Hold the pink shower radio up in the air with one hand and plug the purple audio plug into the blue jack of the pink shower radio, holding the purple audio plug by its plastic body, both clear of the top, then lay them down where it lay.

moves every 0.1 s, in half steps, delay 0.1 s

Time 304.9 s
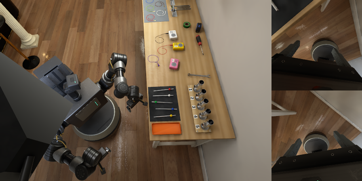C564 R431763259500600500432500427110e370726267 L481768349500600500432500427110e455708407

hold
L498492499496504502500
L496478499489510504500e486492520
L494452498478524507500e480490538
L490426497467536511500e483492551
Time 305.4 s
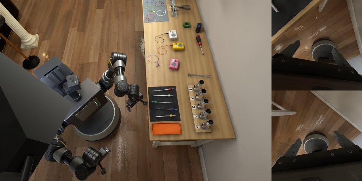C564 R431763258500600500432500427110e370727267 L481765348498600496428496430110e454708408

L487400497453548515500e493498563
L484382494444556516500e505506565
L483372496436560511500e520512562
L481368494432558505500e533522554
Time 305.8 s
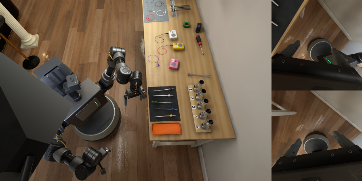C564 R431763259500600500432500427110e370727267 L478745347483593467412471463110e452707419

L483366496429554500500e545532555
L485366495426550497500e556540551
L484364497424546493500e567550544
L486362498420542489500e572554530
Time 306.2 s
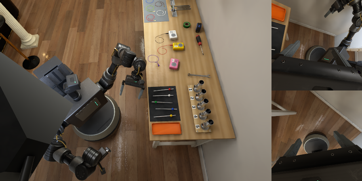C564 R431763259500600500432500427110e370726267 L475719346465569437407466514110e459712429

L486360498418536485500e574556518
L487360500418528482500
L489366504421522482500
L490374505425518483500
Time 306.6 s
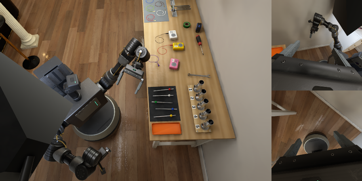C564 R431763259500600500432500427110e370727267 L472692346454534418412495547110e472722434

L493400505439512488500
L495430503457506492500
L496460502474504496500
hold
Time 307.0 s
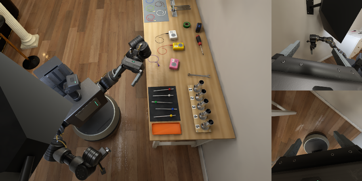C564 R431763259500600500432500427110e370727267 L470674347450508414416521551110e480729432

hold
hold
hold
R505498507506508500500
R513496516511518499500
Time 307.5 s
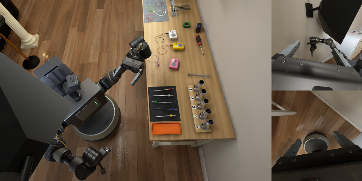C564 R431763259500600500432500427110e370727267 L470673347449505414417522551110e481730431

R525490529523532498500
R534486540533546499500
R542484549541558501500
R547482556546566505500
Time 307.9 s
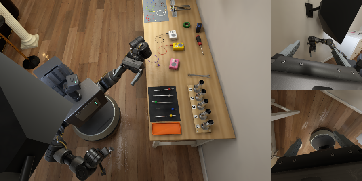C564 R435761264502599514418509443110e371728266 L470673347449505414417522551110e481730431

R550480559550568509500
R550480559554568514500
R544480556554564520500
R541480556554562526500
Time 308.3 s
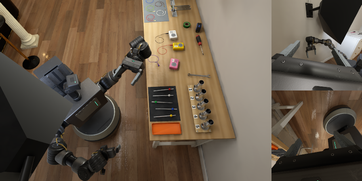C564 R445758275508590543402515489110e372731263 L470673347449505414417522551110e481730431

R538480554556558530500
R537480555558554534500
R534480553560550538500
R531480553561546542500
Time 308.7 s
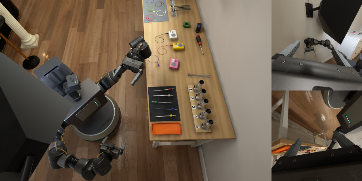C564 R453754286515571569405491530110e373737257 L470673347449505414417522551110e481730431

R528480550560542546500
R525480548561536549500
R522482545562530551500
R520484544562524553500
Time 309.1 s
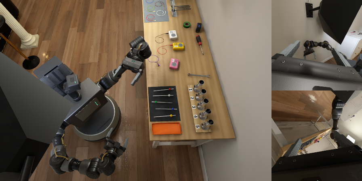C564 R458750296520544587426448543110e373746250 L470673347449505414417522551110e481730431

R517484541564518555500
R515482541564514557500
R511484539564508557500
R508486536562502556500
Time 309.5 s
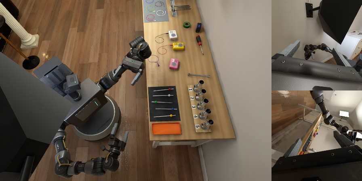C564 R462747304522513597458411521110e376762243 L470673347449505414417522551110e481730431

R507490532558498552500
R505490528550494546500
R502492520538494533500
R500496513526496522500
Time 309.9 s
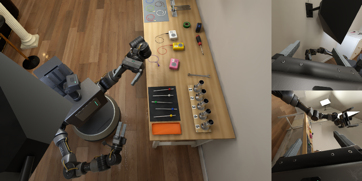C564 R464745311522482596494402483110e381781241 L470673347449505414417522551110e481730431

R499498507
hold
R500498500500500500500
hold
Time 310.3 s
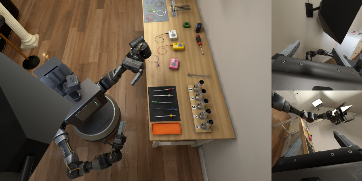C564 R464744313523474594504404472110e382787241 L470673347449505414417522551110e481730431

hold
R500500500
hold
R500502500e498496499 Le506502505
Re497492497
L500500500
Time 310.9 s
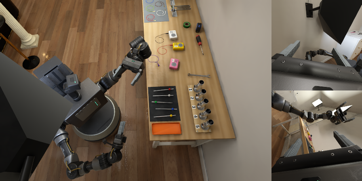C564 R464744313523474594504404472110e382787241 L470673347449505414417522551110e481730432

Re497494497 Le513502506
Re497494497 Le518502507
Re497490497 Le519502508
Re497490497 Le519502508
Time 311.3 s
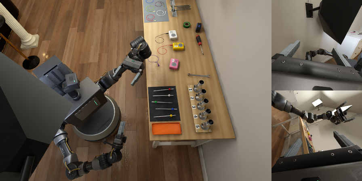C564 R464744313523474594504404472110e381786240 L470673347449505414417522551110e484730433

Re497488497 Le519500508
Re495486496 L500500500e522500511
Re495488496 L499502502500500500500e519502511
Re495484496 Le519500511
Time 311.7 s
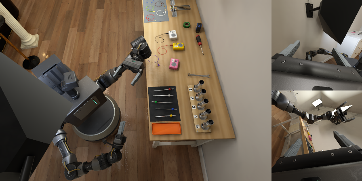C564 R464744313523474594504404472110e381783240 L470673347449505414417522551110e488730435

Re495482496 Le519498511
Re495482496 L500500500e520498514
Re496482499 Le520496514
Re496480499 Le520496514
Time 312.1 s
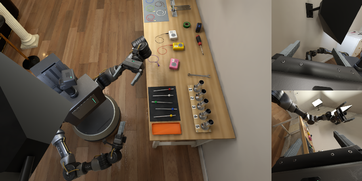C564 R464744313523474594504404472110e380780239 L470673347449505414416522550110e491729437

R500502500e496478499 Le517496514
Re496478499 Le515494516
Re496476499 Le513494516
R500500500e496478499 Le511492518
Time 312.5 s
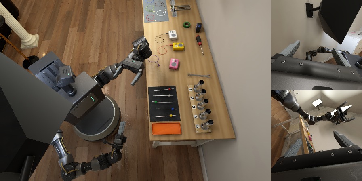C564 R464744313523474594504404472110e379776239 L471673347449505414416522550110e495728440

Re496478499 Le511492518
Re494476500 Le510490519
Re494474500 Le507490519
Re496476502 Le506490518
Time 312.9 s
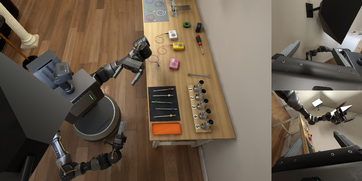C564 R464744313523474594504404472110e378772238 L470673347449505414416522550110e497726443

Re496478502 Le506488518
Re496476502 Le504486520
Re497472503 Le502486523
Re497474503 Le500484521
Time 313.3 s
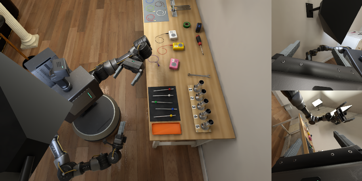C564 R464744313523474594504404472110e377767239 L470673347449505414417522550110e498724447

Re497474503 Le499484520
Re497476503 Le499484520
Re499476504 Le497484519
Re499478504 Le497482519
